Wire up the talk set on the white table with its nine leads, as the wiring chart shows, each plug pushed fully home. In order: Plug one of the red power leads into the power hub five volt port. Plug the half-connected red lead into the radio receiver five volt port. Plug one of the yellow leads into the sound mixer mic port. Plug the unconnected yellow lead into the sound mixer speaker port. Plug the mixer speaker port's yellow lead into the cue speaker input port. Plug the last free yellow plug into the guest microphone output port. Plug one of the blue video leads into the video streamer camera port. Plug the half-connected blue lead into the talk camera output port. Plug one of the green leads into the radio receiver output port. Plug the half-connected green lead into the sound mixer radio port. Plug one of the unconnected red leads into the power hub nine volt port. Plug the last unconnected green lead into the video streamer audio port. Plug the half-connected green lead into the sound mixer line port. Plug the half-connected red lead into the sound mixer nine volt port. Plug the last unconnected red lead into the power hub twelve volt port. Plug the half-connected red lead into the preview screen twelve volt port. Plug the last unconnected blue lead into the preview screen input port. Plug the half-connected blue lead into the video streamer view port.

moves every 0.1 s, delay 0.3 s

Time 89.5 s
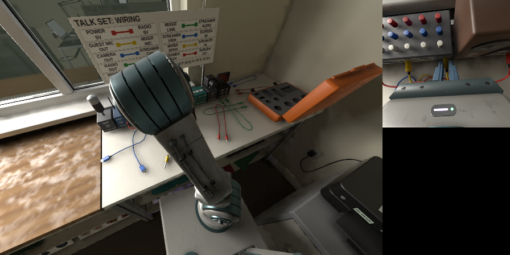C549 R453626391479587545591500542012e486528293

hold
hold
hold
R500500500500500500514
R500500500500500500507
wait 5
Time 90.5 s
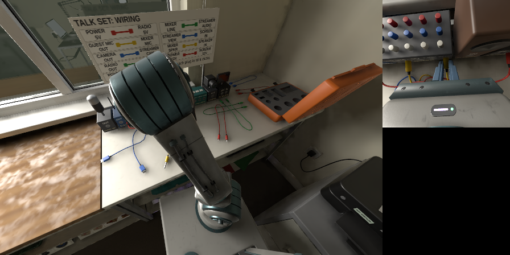C549 R453626390479587545591500542015e486528292

hold
R501498499
R503489495
R506479489500502501500
R512478485497510501500
R517484484494520502500
R519492486492527503500
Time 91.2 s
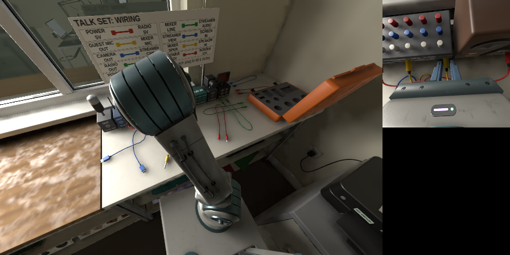C549 R454625390479587545591500542019e487528291

R520498488492530504500
R520501489492530505500
R519501489493530506500
R520500489493529506500e488506491
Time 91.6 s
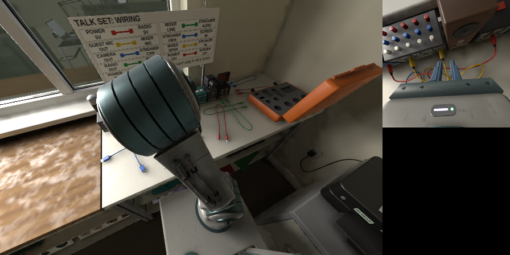C549 R460618384487589543598505519019e488526282

R519501489494529507500
R519501489495529508500
R519501489496529508500
R520501489497529507500
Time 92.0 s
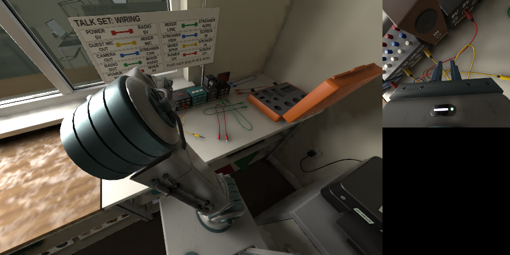C549 R468618379496593537596513477019e481529277

R521500489498530506500
R522500487499530504500
R523500487500531501500
R524501486500531497500
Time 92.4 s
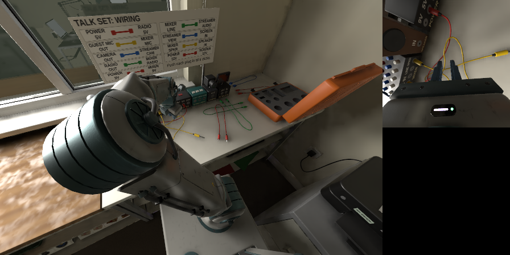C549 R475618374500595532577520439019e477532273

R525501485499531493500
R527501485496531491500
R527500485494531489500
R527500485493531489500
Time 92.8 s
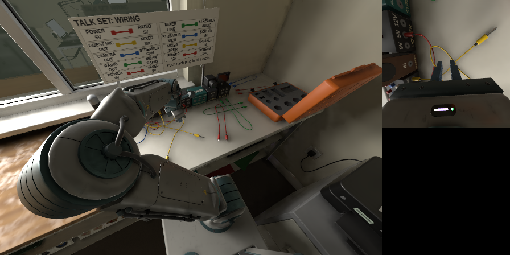C549 R485618369511595529543522412019e466539268

R526501484492530489500
R526501485491529490500
R525501486491527492500
R521500488492522494500
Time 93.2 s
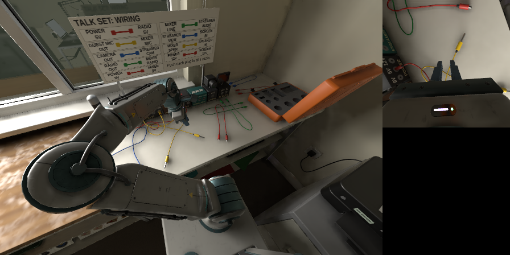C549 R496618363535593512503512401019e452553271

R515500491494516496500
R507500495497509498500
hold
hold
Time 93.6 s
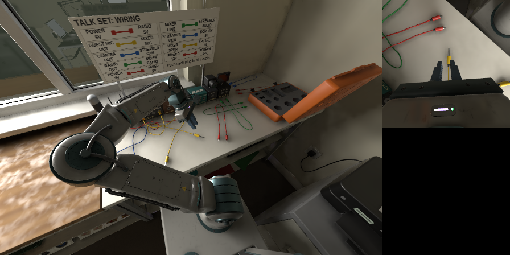C549 R506619357545588486467502406019e445562284

hold
R499511501499500499503
R498523500
R498531500
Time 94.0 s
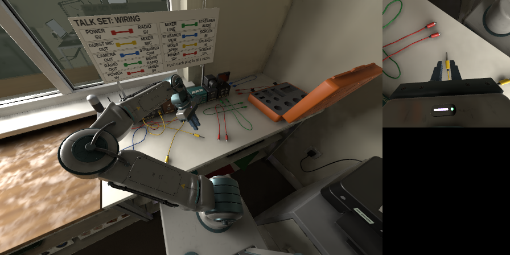C549 R507619356545587480459500409019e445563287

R499530500
R500526500e493513505
R500519500
R500510500
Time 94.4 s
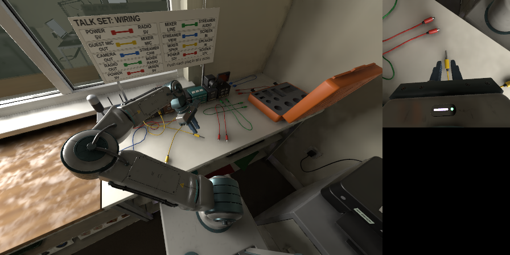C549 R507626356546586479459500409022e443567288

hold
hold
hold
R500500500500500500478
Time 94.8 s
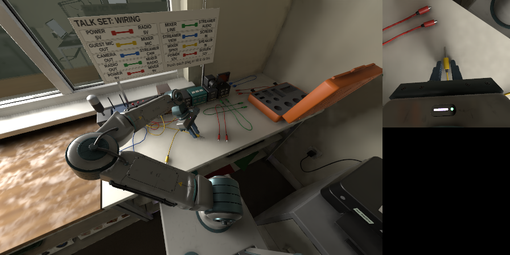C549 R507635356546586479459500409022e441571290

hold
hold
hold
hold
hold
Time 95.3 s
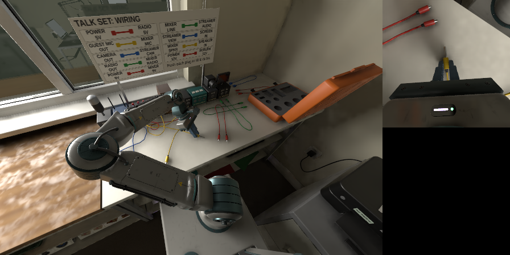C549 R507635356546586479459500409012e441571290

R501493500
R501482500
R500467500500499500500
R499453501500497500500
R495455505500490500500
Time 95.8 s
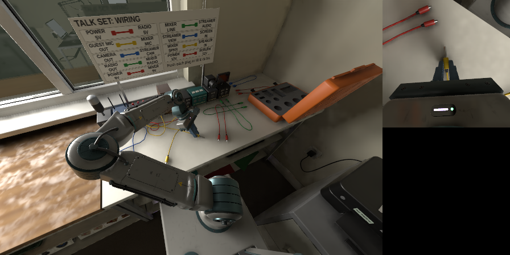C549 R507634356546586479459500409012e441571290

R490473510500480500500
R486490513499472499500
R484499514500469499500
R484502515500469500500
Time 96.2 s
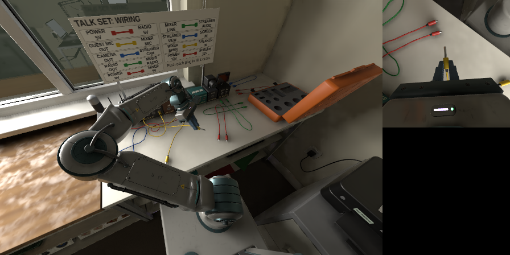C549 R506618357547587483465500406012e444563285

R484503515500469500500
R485502515500469500500
R484502514501469500500
R484502514501469501500
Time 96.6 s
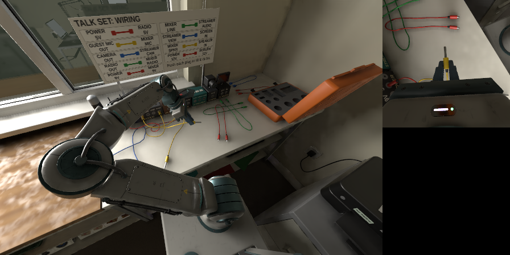C549 R500616362551586502506500400012e448558276

R484502514500469500500
R485502514500469500500
R484503514500469500500
R484502514500469501500
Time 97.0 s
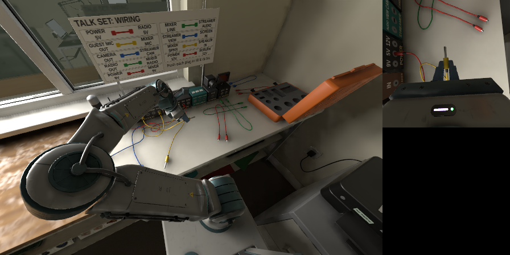C549 R493617368545586524548500412012e454550268

R484502514500469500500
R484502514500469500500
R484503514500469500500
R485502514500469501500
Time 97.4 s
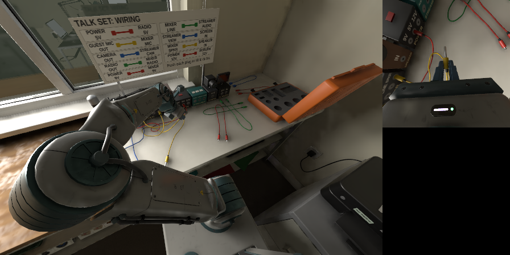C549 R487618374530586541581500441012e466539266

R484502514500469501500
R484502514500469501500
R484503514500469500500
R485503514501471500500e533493528
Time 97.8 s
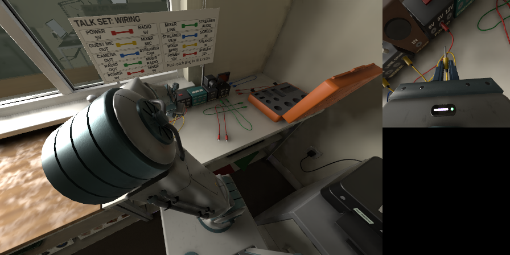C549 R480619380510586549598499482012e483528273

R487506513501475501500e518498525
R490511510500482500500e505502521
R495517508500490500500e494504518
R497516504e490505512
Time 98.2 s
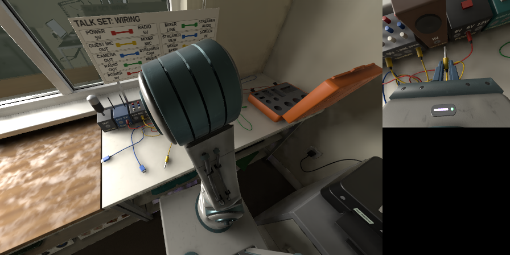C549 R474620385488586549597500525012e500522285

R499509501500499500500
R500502500
hold
hold
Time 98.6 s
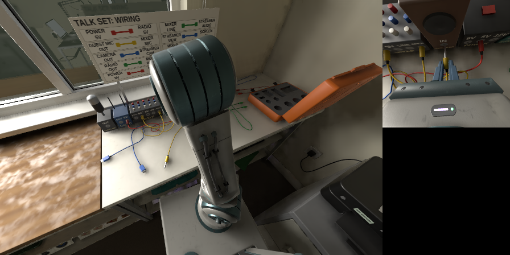C549 R471626389479586546591500541012e500523292

R500500501
R498501503
R497501504e492503502
R497500505e491503502
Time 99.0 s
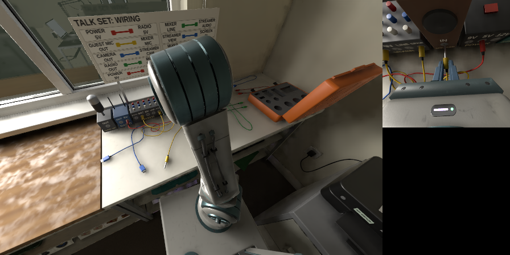C549 R471626389479586546591500541012e499523293

R498499505e492503502
R499500505e492503502
R498501505e492503502
R498500506e491504502
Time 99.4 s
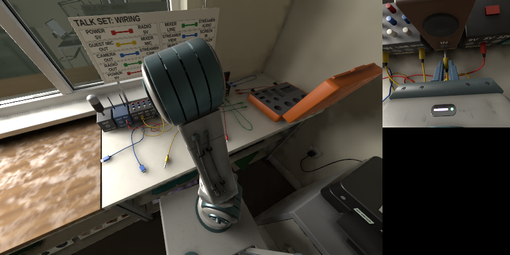C549 R470627390479586546591500541012e497524293

R498500506e492503502
R498500506
R498500506
R498500506
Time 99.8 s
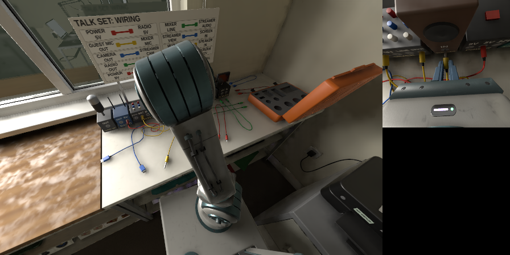C549 R469627392479586546591500541012e494525294

R498500506
R497500507
R497500508
R497500509
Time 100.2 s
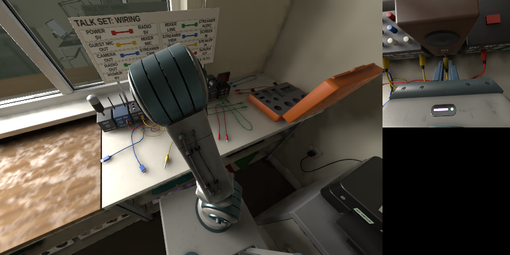C549 R468627394479586546591500542012e492526295

R497500509
R496500509
R496501509
R497501509501500500500
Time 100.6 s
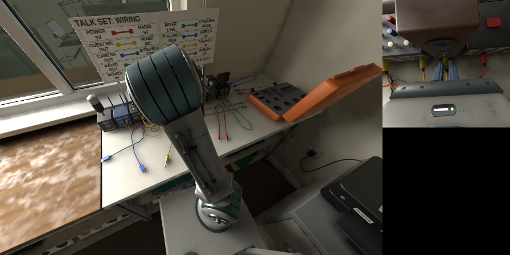C549 R467626396479587545591500542012e490527296

Re494504503
R498501506
R500501502501500500500e503499500
Re505498501
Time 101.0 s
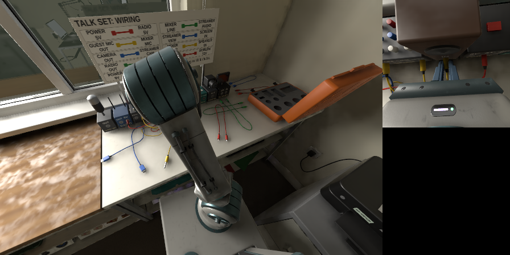C549 R467626398479587545591500542012e488528298

hold
hold
hold
hold
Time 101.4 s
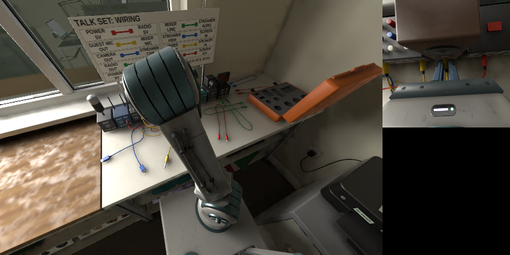C549 R467626397479587545591500542012e489528297

R500500500500500500500
hold
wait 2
R500500501500500500514
R500500501500500500508
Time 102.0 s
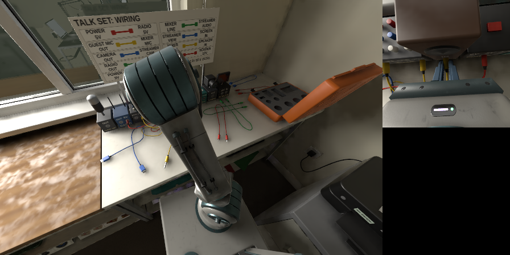C549 R467626397479587544591501542012e489528297

hold
hold
hold
hold
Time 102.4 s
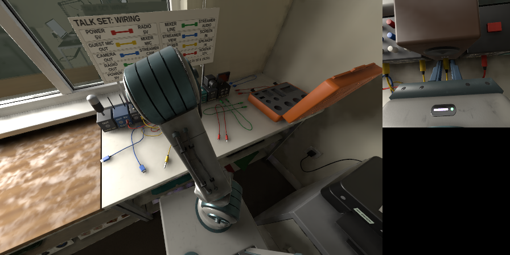C549 R467626397479587544591501542020e489528297

R501497498501500500500
R503487493
R505479486501497501500
R505479477501487500500
R505486470501477500500
R503494468500471499500
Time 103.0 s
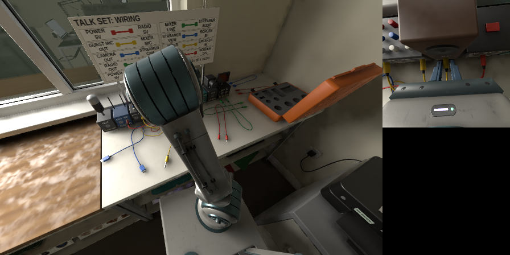C549 R467624396479587545591500542020e490527295

R502499468499469499500e528494495
R500502469499468499500e516497496
R500501469500467500500
R500501469500467500500
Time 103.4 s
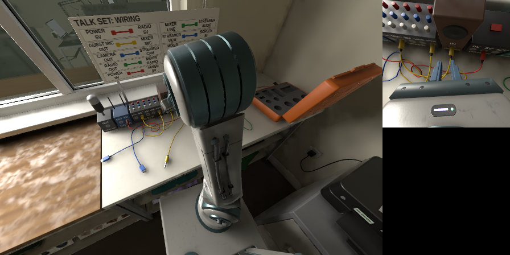C549 R469618385467586539576499565020e507521290

R500501469500467500500
R501502469500468499500
R501502470499468499500
R501501470499468499500
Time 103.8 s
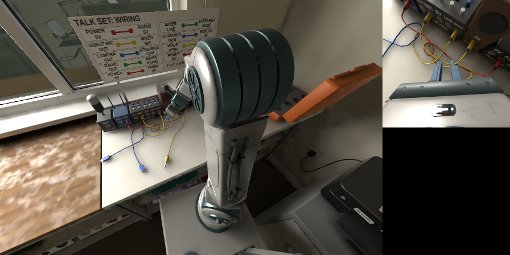C549 R469618372454586521539499592020e513520288

R500501470500468500500
R501501468500467500500
R501501469500467500500
R501501469499468499500
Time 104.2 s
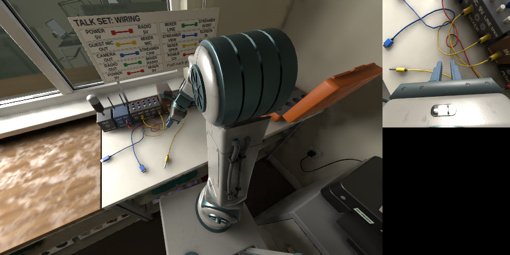C549 R470619360450587498494499600020e514520288

R501501469499468499500
R501501469500468500500
R500501470500467500500
R501501469500468500500
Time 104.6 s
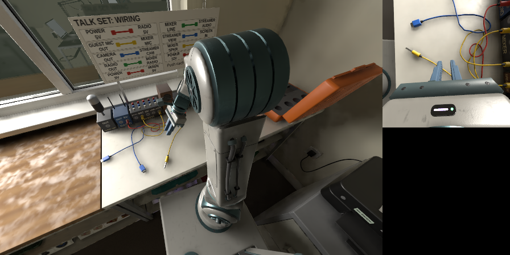C549 R470619347456587477451499587020e512520289

R500501470500468499500
R501501470500468499500e494500494
R501501472500470499500e494500494
R501501477499477500500e498500495
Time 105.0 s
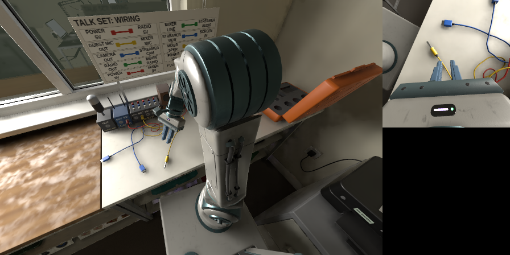C549 R470620334472587460417499556020e510520288

R501500485499484500500
R501500493500492500500
hold
R500500500500500500500
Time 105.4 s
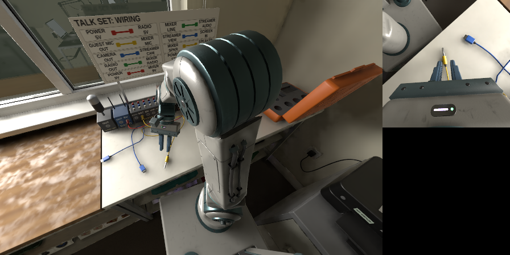C549 R471620323491587452402499518020e509520285

hold
R500500500
R501502499500501500505
R502510498499502500500
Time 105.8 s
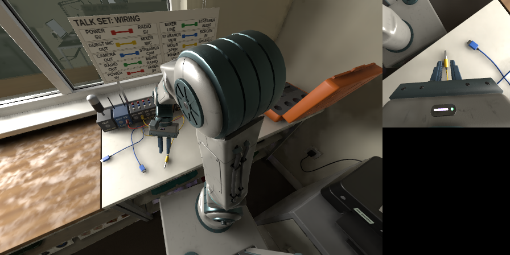C549 R471620321494587452401499511020e509520285

R502519497498503500497
R501526499
R500527499
R500523500
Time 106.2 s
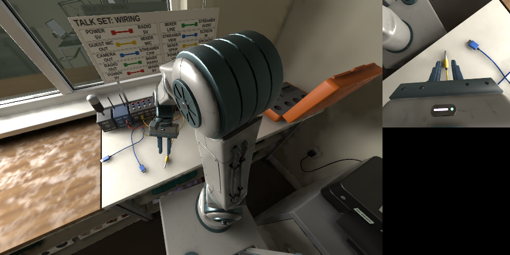C549 R471622321494587451401500512025e508520285

R501516500
R501508500
hold
R500500500
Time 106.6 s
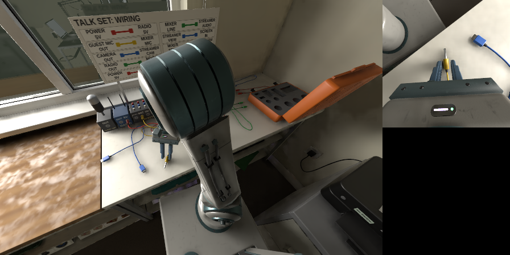C549 R471632320493586450401500514022e498523287

hold
R500500500500501500478
hold
hold
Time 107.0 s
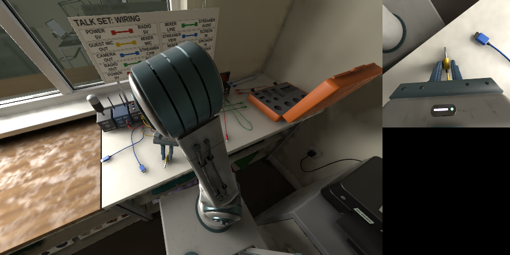C549 R471634320493586450401500514022e495524288

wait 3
R500496500
R500484500
R499468501e533490494
R498452501500501500500
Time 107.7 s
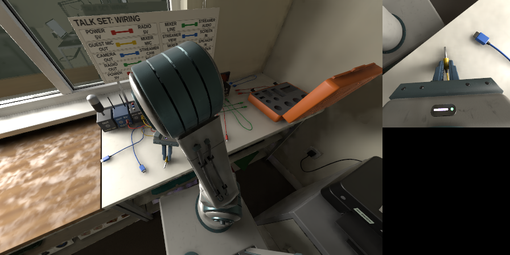C549 R471634320492586450401500515012e496524288

R494448503500506500500
R482462507499517500500
R471482511499527500500
R465497514499532500500
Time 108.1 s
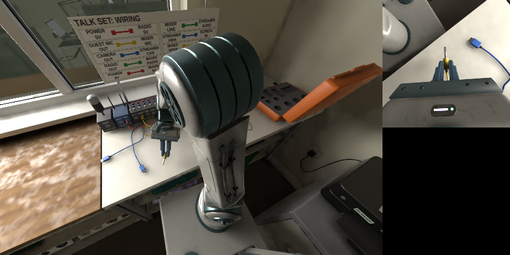C549 R471623321492587451401500515012e508521285

R466502515500533500500
R465503516500534500500
R465503515501534500500
R465504515501534501500
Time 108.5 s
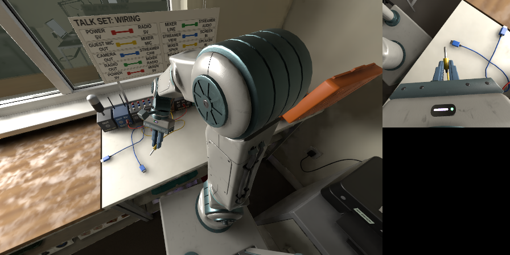C549 R461612325477586455411500546012e514520284

R466504515501534501500
R465504515500534500500
R465503515500534500500
R465503515501534500500
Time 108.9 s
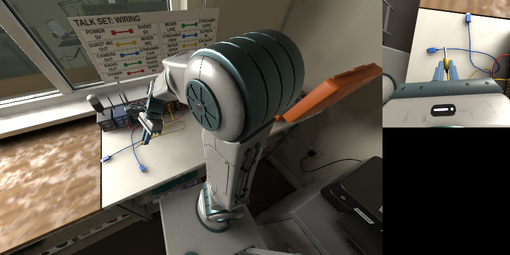C549 R447614331460587471442500581012e512520283

R466503515501534501500e488502494
R466503515501533501500e481504492
R465504515501533500500e471506487
R465504514501533500500e461510479
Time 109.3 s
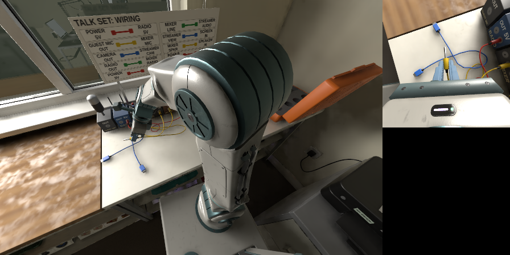C549 R433615337451587492486501599012e509520281

R465503515501534501500e452516472
R466503516500534501500e444523465
R465503515500533500500e438533461
R465503515501533500500e435542461
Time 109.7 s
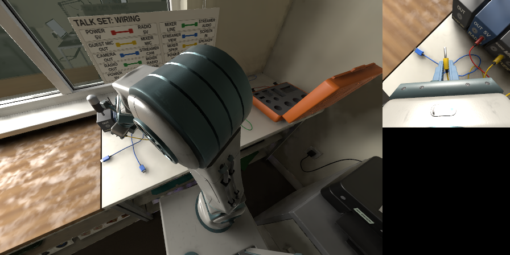C549 R419617343453587516532500595012e498523276

R467503514501532501500e438549466
R470506514500529501500e445550477
R476510513500524501500e456545489
R485517510500514500500
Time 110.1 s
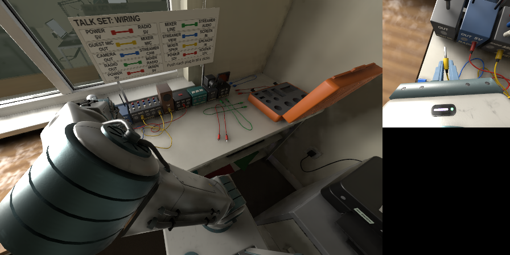C549 R405618349466587536572500570012e473535261

R493518506500506500500
R498512504
hold
hold
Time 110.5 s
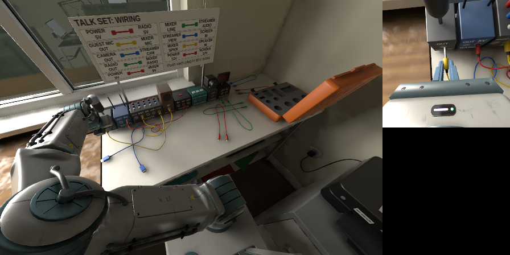C549 R395623354479587545591499542012e455553255

hold
R499501499
R498502498500500501500
R497503498
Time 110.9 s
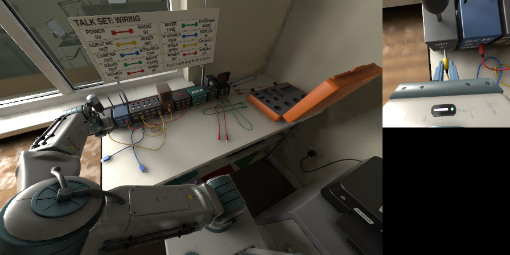C549 R394626355480587546591500541012e453555256

R497502501
R498501505500499500500
R498500506
R498499506
